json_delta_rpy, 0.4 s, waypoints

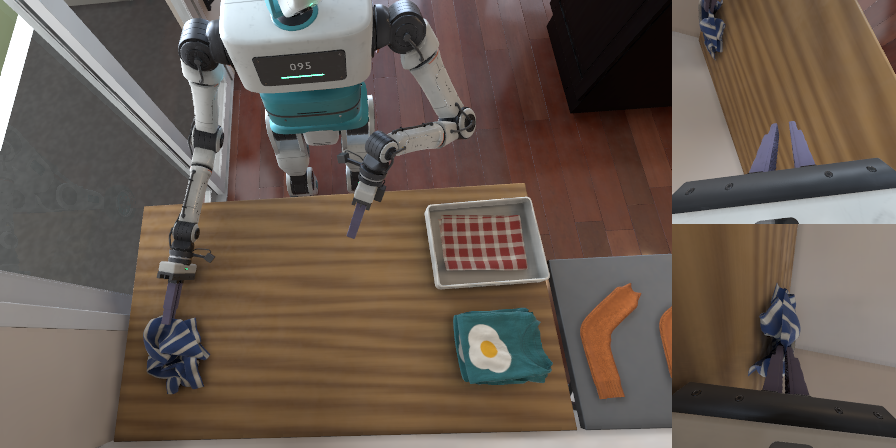R 659 -457 849, 96 -21 -17, 17 -4 98, 5. L 447 93 925, 56 -31 -77, -74 24 -63, 20. Base. Camera 735 101 1899, -30 -5 -95, 4 100 -7

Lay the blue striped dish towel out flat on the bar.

{"right": {"position": {"x": 0.1, "y": 4.0, "z": 12.1}, "rotation": {"roll": 0.1, "pitch": 0.0, "yaw": 0.0}, "grip": 0.03}, "left": {"position": {"x": 3.4, "y": 1.5, "z": 3.9}, "rotation": {"roll": -1.6, "pitch": -0.1, "yaw": -0.5}}, "base": {"forward": -0.4, "left": 0.0, "turn_left": 0.0}}
